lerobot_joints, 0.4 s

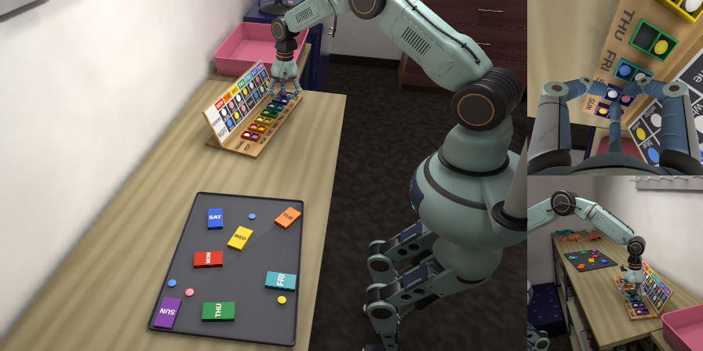R joints 33 50 67 6 56 -19, 513 -343 53, -1 1 -100, 96 -29 -1, 27, tips 0 -21 132, 18 11 132, -19 11 132. Torso joints 272. Base. Camera 305 907 741, 17 -75 -64, -98 -22 0
{"j1.pos": 32.9, "j2.pos": 50.3, "j3.pos": 67.2, "j4.pos": 5.7, "j5.pos": 56.5, "j6.pos": -19.2, "grip.pos": 19, "thumb_x.pos": 0.0, "thumb_y.pos": -21.0, "thumb_z.pos": 132.5, "index_x.pos": 18.2, "index_y.pos": 11.0, "index_z.pos": 132.4, "middle_x.pos": -18.6, "middle_y.pos": 11.0, "middle_z.pos": 132.4, "t1.pos": 271.9, "forward.pos": 0.0, "left.pos": 0.0, "turn_left.pos": 0.0}

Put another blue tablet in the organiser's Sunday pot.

{"j1.pos": 26.0, "j2.pos": 41.5, "j3.pos": 81.0, "j4.pos": 5.1, "j5.pos": 51.1, "j6.pos": -12.5, "grip.pos": 19, "thumb_x.pos": 0.0, "thumb_y.pos": -20.3, "thumb_z.pos": 132.6, "index_x.pos": 18.4, "index_y.pos": 11.2, "index_z.pos": 132.4, "middle_x.pos": -19.0, "middle_y.pos": 11.1, "middle_z.pos": 132.3, "t1.pos": 271.9, "forward.pos": 0.0, "left.pos": 0.0, "turn_left.pos": 0.0}
